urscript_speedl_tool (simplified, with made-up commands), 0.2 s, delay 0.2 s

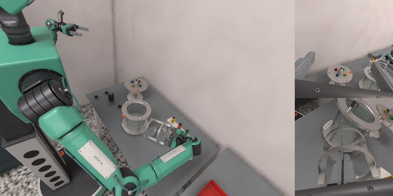R 183 720 483, -60 49 63, 30 -59 75, 1. L -413 373 1047, 100 7 -6, -6 -3 -100, 110. Base. Camera 895, 8 67 74, 99 -12 0

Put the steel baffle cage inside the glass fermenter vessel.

right: speedl(in_tool([0.079, 0.052, -0.085, 0.47, -0.44, -0.37]), a=5)
right: rq_move(255)
left: speedl(in_tool([0.000, 0.000, 0.000, 0.00, 0.00, 0.00]), a=5)
left: rq_move(0)
set_base([0.000, 0.000, 0.00])
